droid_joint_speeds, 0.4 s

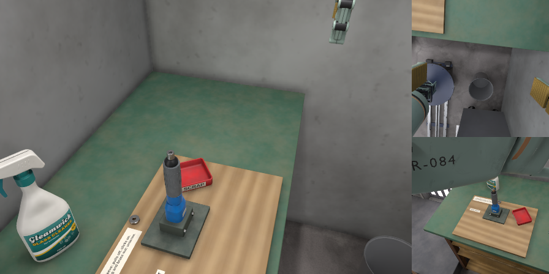R joints 44 17 101 0 62 -44, 506 -466 407, 0 0 -100, 0 -100 0, 176. Torso joints 148. Camera 555 454 727, 25 -74 -62, -95 -32 0

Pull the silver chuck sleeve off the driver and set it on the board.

[-0.06, -0.01, 0.02, 0.00, -0.01, 0.06, 0.00, 0.000]
